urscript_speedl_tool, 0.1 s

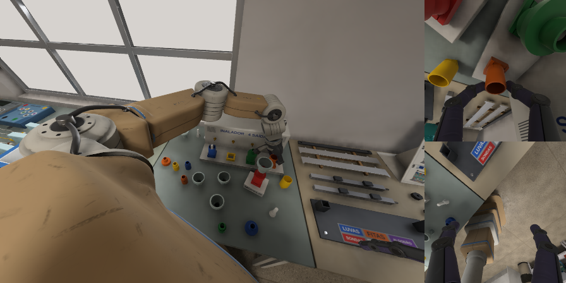R 368 376 -13, -9 99 -5, 45 0 -89, 126, tips 0 -74 146, 0 74 147. L 292 533 414, 35 93 12, -33 0 94, 32, tips 0 25 146, 0 -23 146. Base. Head 48 45. Camera 612, 0 71 70, 100 0 0

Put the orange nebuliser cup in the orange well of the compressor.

speedl(in_tool([0.000, 0.000, 0.000, 0.00, 0.00, 0.00]), a=5) # right
rq_move(0) # right
set_thumb([0.000, 0.000, 0.000]) # right
set_index([0.000, 0.000, 0.000]) # right
speedl(in_tool([0.000, 0.000, 0.000, 0.00, 0.00, 0.00]), a=5) # left
rq_move(179) # left
set_thumb([0.000, 0.023, 0.002]) # left
set_index([0.000, -0.024, 0.001]) # left
set_base([0.000, 0.000, 0.00])
set_head([0.00, 0.00])
